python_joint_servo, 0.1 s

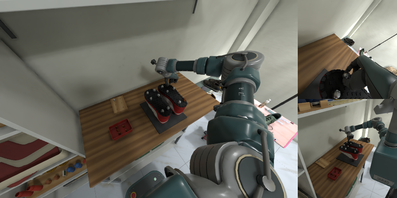R joints 103 64 -120 92 -120 86 -64, 537 -456 191, 1 0 -100, 13 -99 0, 4, tips 12 32 124, 17 58 125, 7 44 67, -10 40 59, -21 40 53. Torso joints 720. Base. Head -30 49. Camera 120 -44 678, 57 -33 -76, -50 -87 0
arm.servo_j([1.795, 1.117, -2.093, 1.603, -2.096, 1.494, -1.126])
arm.gripper.move(0.004)
arm.move_thumb(0.012, 0.032, 0.124)
arm.move_index(0.017, 0.058, 0.125)
arm.move_middle(0.007, 0.044, 0.067)
arm.move_ring(-0.010, 0.040, 0.059)
arm.move_little(-0.021, 0.040, 0.053)
torso.move(0.720)
base.move(0.000, 0.000, 0.000)
head.move(-0.525, 0.855)

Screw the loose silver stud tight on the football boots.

arm.servo_j([1.733, 0.968, -2.047, 1.372, -1.890, 1.702, -0.806])
arm.gripper.move(0.000)
arm.move_thumb(0.019, 0.048, 0.119)
arm.move_index(0.019, 0.042, 0.119)
arm.move_middle(0.007, 0.044, 0.064)
arm.move_ring(-0.010, 0.041, 0.057)
arm.move_little(-0.021, 0.040, 0.051)
